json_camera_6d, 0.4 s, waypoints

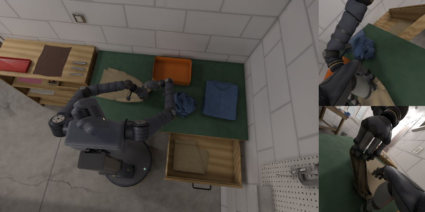R -93 -137 1676, -35 30 88, -93 -21 -30, 90, tips 15 -6 124, 20 100 125, 4 99 125, -13 99 122, -28 100 105. L -130 -59 1591, -1 37 93, -99 -13 4, 0, tips 14 -32 123, 21 -46 124, 4 -46 124, -13 -47 122, -28 -49 109. Base. Camera 2361, 0 -36 -93
{"right": {"position": [-0.093, -0.137, 1.676], "rotation": [-0.096, 0.929, -0.358, -0.930, -0.211, -0.300], "gripper": 0.090, "thumb": [0.015, -0.006, 0.124], "index": [0.020, 0.100, 0.125], "middle": [0.004, 0.099, 0.125], "ring": [-0.013, 0.099, 0.122], "little": [-0.028, 0.100, 0.105]}, "left": {"position": [-0.130, -0.059, 1.591], "rotation": [-0.135, 0.921, -0.365, -0.991, -0.129, 0.041], "gripper": 0.000, "thumb": [0.014, -0.032, 0.123], "index": [0.021, -0.046, 0.124], "middle": [0.004, -0.046, 0.124], "ring": [-0.013, -0.047, 0.122], "little": [-0.028, -0.049, 0.109]}, "base": [0.000, 0.000, 0.000]}

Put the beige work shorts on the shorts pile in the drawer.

{"right": {"position": [-0.093, -0.134, 1.670], "rotation": [-0.097, 0.929, -0.357, -0.894, -0.239, -0.379], "gripper": 0.090, "thumb": [0.015, -0.006, 0.124], "index": [0.020, 0.099, 0.125], "middle": [0.004, 0.099, 0.125], "ring": [-0.013, 0.099, 0.122], "little": [-0.028, 0.100, 0.105]}, "left": {"position": [-0.130, -0.059, 1.591], "rotation": [-0.135, 0.921, -0.365, -0.991, -0.129, 0.041], "gripper": 0.000, "thumb": [0.021, -0.073, 0.102], "index": [0.018, -0.024, 0.112], "middle": [0.006, -0.035, 0.118], "ring": [-0.013, -0.048, 0.122], "little": [-0.028, -0.049, 0.109]}, "base": [0.000, 0.000, 0.000]}
